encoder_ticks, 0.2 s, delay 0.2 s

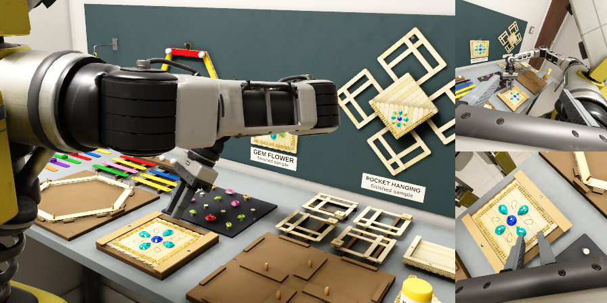R joints 84 33 -105 91 -65 69 -90, 386 -78 856, -37 32 -87, 66 75 -1, 23. L joints 10 51 62 134 -37 91 0, 208 249 1234, 30 -93 -22, -94 -33 12, 110. Torso joints 411. Base. Camera -388 -503 1288, 88 35 -32, 37 -93 2
2999,2426,853,3082,1312,2834,1024,23,2166,2633,2748,3570,1629,3088,2051,110,411,0,0,2048

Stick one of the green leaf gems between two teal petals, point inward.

3020,2475,819,3117,1271,2659,1327,23,2164,2628,2749,3572,1628,3091,2050,110,412,0,0,2048
